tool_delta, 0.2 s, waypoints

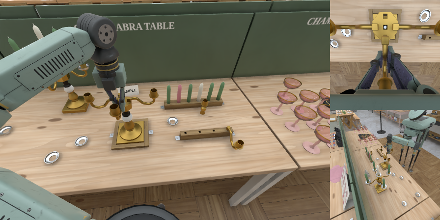R -164 364 397, 0 100 2, 99 0 11, 10. Base. Camera 1353, 0 70 71, 100 0 0

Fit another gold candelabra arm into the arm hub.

R500500506499500500490 B500500500
